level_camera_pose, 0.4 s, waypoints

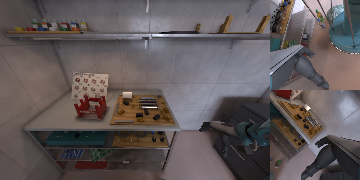R 358 408 253, 0 100 0, -14 0 99, 96, tips 15 -12 123, 21 106 124, 4 106 125. L -336 771 -43, -36 89 -29, -44 -43 -79, 96, tips 15 12 123, 21 -106 124, 4 -106 125. Base. Head 16 29. Camera 1381, 0 48 88, 100 0 0
R589602313500600500486500599096t500500500i500500500m500500500 L416693239464589471456457421096t500500500i500500500m500500500 B500500500 E500500

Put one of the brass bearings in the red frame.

R590602313500600500486500599096 L416693239465589472455458421096 B505505503
